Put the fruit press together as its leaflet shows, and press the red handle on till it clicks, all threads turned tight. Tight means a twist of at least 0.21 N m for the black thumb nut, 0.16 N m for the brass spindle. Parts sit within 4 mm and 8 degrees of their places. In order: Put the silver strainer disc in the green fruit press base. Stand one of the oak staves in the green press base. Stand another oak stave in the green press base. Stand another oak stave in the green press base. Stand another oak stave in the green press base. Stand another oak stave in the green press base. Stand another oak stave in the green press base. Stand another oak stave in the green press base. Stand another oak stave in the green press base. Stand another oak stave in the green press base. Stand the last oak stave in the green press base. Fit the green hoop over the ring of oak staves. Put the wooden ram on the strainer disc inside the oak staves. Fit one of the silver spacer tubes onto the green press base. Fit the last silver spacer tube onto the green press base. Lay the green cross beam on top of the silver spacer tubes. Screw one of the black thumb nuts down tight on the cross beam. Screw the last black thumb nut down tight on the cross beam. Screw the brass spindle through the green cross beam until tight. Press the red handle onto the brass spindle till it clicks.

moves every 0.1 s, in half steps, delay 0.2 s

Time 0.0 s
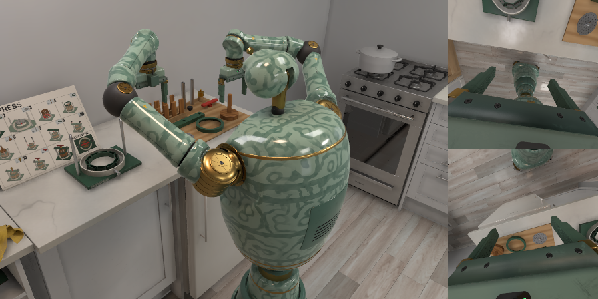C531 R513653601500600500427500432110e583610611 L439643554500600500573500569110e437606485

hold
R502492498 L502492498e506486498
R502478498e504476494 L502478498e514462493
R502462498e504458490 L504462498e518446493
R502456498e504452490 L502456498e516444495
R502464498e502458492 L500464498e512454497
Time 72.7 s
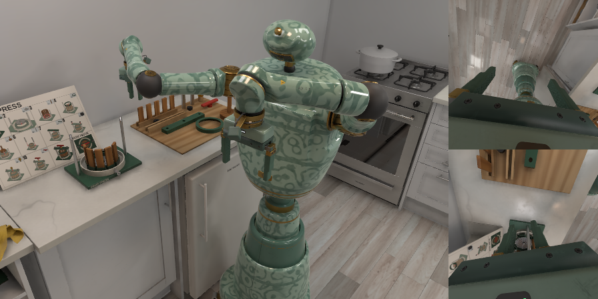C531 R412667632500600500594500465032e438624565 L520633446500600500420500560110e589592460

R531500605502514500500
R531502605502514500500
R531504605502514500500
R531508603502514500500
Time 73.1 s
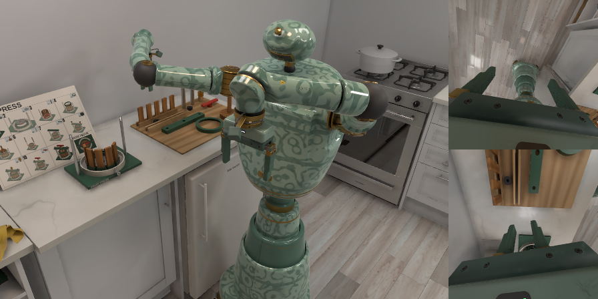C531 R419667655501600500589499455032e433622584 L520633446500600500420500560110e589592460

R533512603502514502500
R531514605502514502500
R531518603500514500500
R530524601500512500500
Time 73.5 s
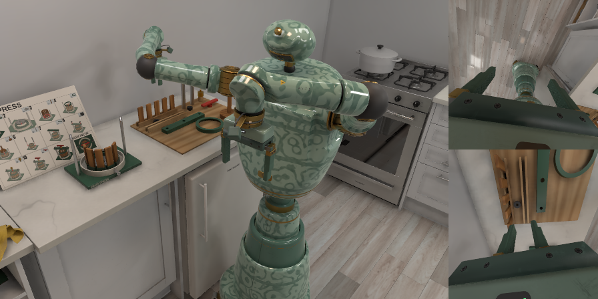C531 R427670681501600500583499444032e433624606 L520633446500600500420500560110e589592460

R528536599502512502500
R526548591502512502500
R521564575502510502500
R514576555504508502500
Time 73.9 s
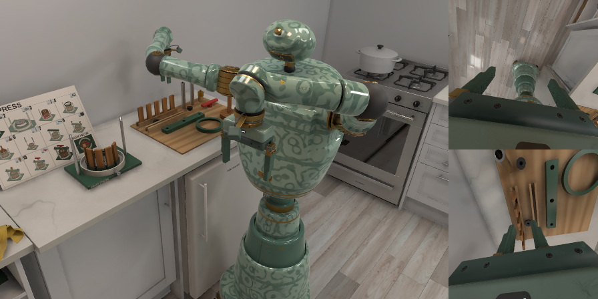C531 R434679701501600499578498437032e438628627 L520633446500600500420500560110e589592460

R507568532
R501550512502502500500
R498526502
hold
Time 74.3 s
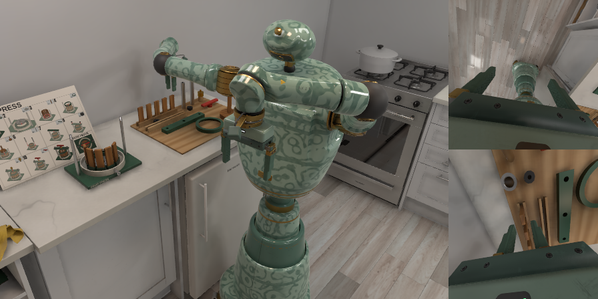C531 R436693707501600500576499435032e442632635 L520633446500600500420500560110e589592460

hold
hold
R500518500
R500536500
R500540502
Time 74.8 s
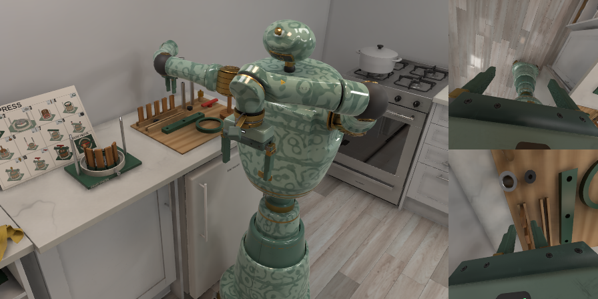C531 R436695707501600501576500435032e442632635 L520633446500600500420500560110e589592460

R500536502
R500522500
hold
hold
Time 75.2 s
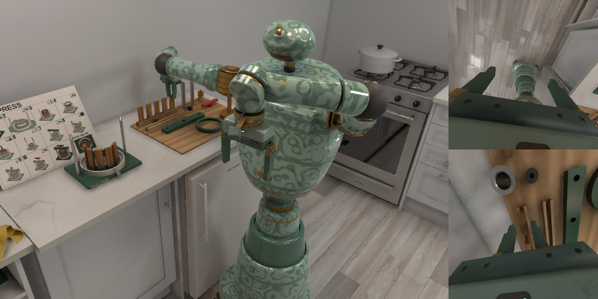C531 R436702707501600500576500435032e442633636 L520633446500600500420500560110e589592460

R500498500500500500468
hold
hold
hold
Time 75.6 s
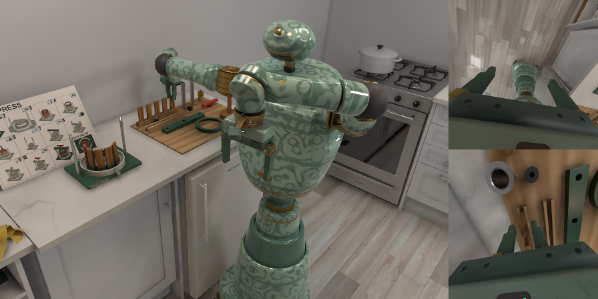C531 R435702707501600500576500435009e442633636 L520633446500600500420500560110e589592460

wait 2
R502480500
R502456500
R500428500
R498408498500500502500
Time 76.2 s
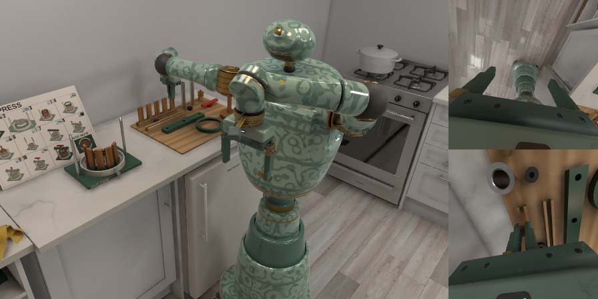C531 R436699707501600501576500435009e442632635 L520633446500600500420500560110e589592460

R493400486500498502500
R487404473500496500500
R472424449498492500500
R461446426498490500500
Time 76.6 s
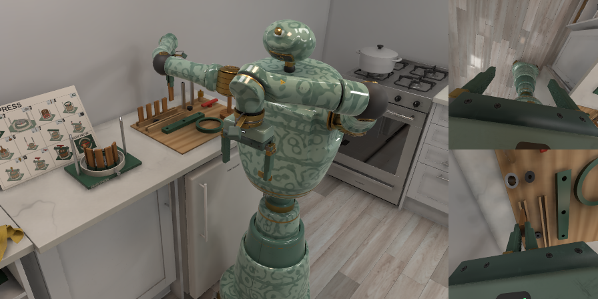C531 R434679705500600502577501436009e440630631 L520633446500600500420500560110e589592460

R454472412498488500500
R452492406498488498500
R452506406500488498500
R450514406500486498500
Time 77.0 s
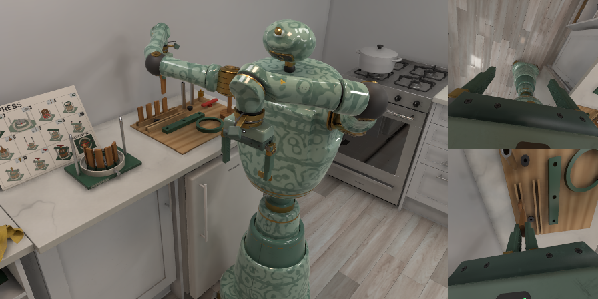C531 R424670686500600501582501443009e434627615 L520633446500600500420500560110e589592460

R450516406498486498500
R452516406498488500500
R452514406498488500500
R452514406498486500500
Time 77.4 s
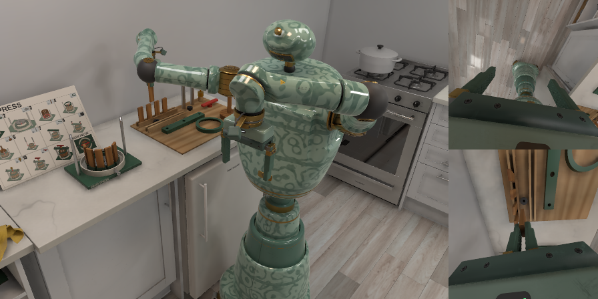C531 R414673668500600501587500450009e431628595 L520633446500600500420500560110e589592460

R452514408498486500500
R452514408500488500500e509524438
R450514408500488500500
R450516408498488500500
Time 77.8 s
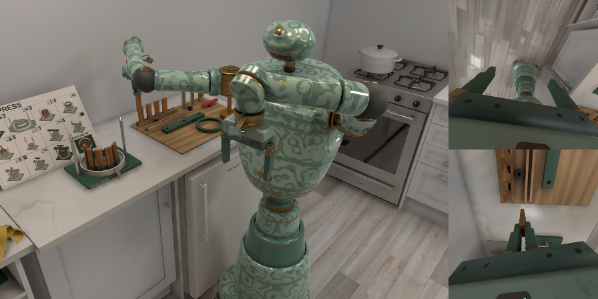C531 R403676647500600501591500459009e433632580 L520633446500600500420500560110e589592460

R452514408498486500500
R452514408500486500500
R452514408500488500500
R452514408498488500500
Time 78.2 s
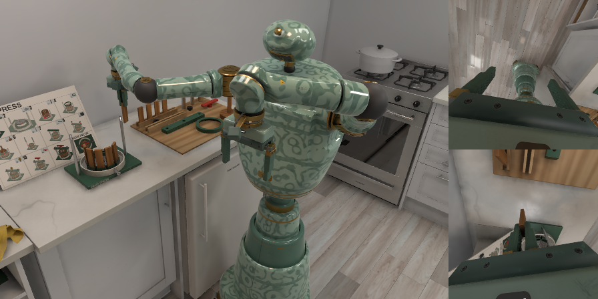C531 R390680624501600501595500469009e436637569 L520633446500600500420500560110e589592460

R450514408498486502500
R450514408500488502500
R452514408500488502500
R452514408498486502500
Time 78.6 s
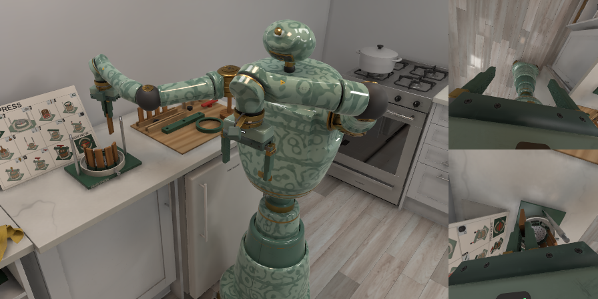C531 R380683606501600501597500478009e439641564 L520633446500600500420500560110e589592460

R450516412498488502500
R454520420498490502500
R470528445498492502500
R485532473
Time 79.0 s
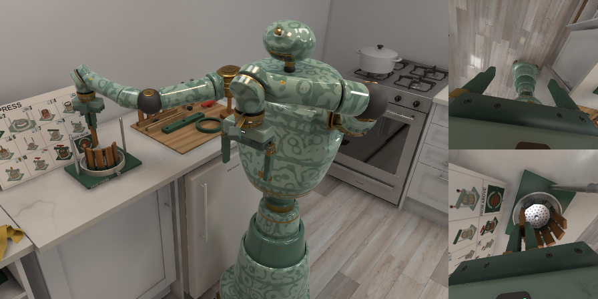C531 R368688584501600502599499488009e438643566 L520633446500600500420500560110e589592460

R494518492
R498504500
hold
hold
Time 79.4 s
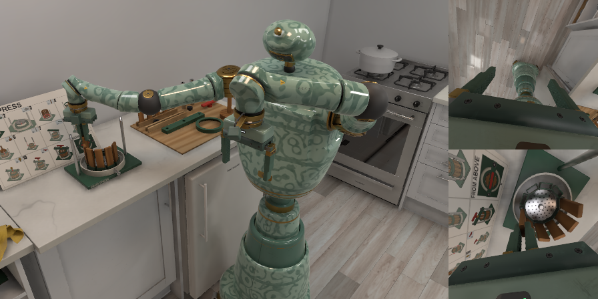C531 R366693580500600501599500489009e438644567 L520633446500600500420500560110e589592460

R500498502
R500500502
R502506502
R502516502500498498500
R502522502
R500524502500500500500
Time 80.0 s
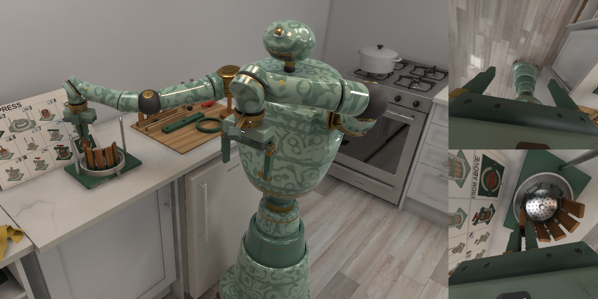C531 R366694580500600501599500489009e437645567 L520633446500600500420500560110e589592460

R500522500
R502518502
R502510502
R500502500
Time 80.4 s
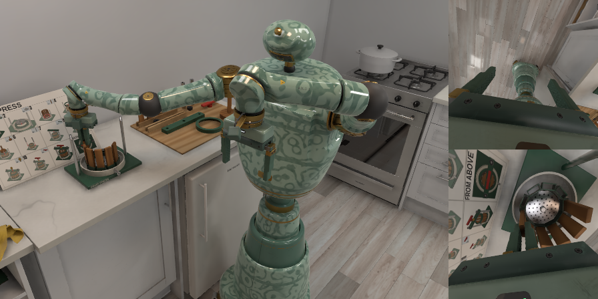C531 R367700580500600501599500490009e438648568 L520633446500600500420500560110e589592460

hold
hold
R500502502500500500523
hold
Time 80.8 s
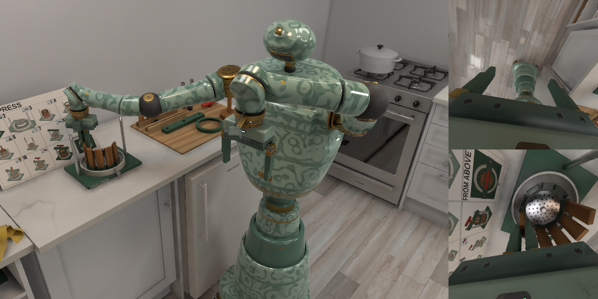C531 R367699580500600501599500490009e438648568 L520633446500600500420500560110e589592460

hold
hold
R502494500
R500478500
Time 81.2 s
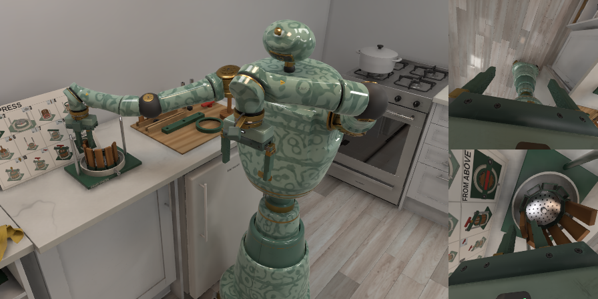C531 R366700581500600501599500490032e438648568 L520633446500600500420500560110e589592460

R502460504
R513450523500504500500
R524452545500506500500
R537472570500510500500
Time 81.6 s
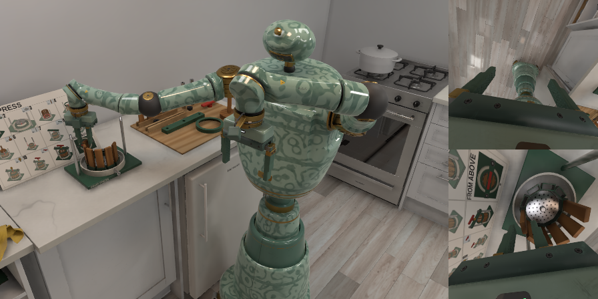C531 R367694581500600501599500490032e438645566 L520633446500600500420500560110e589592460

R546490590500514500500
R550498600500516498500
R552500602500514498500
R552500602502514498500
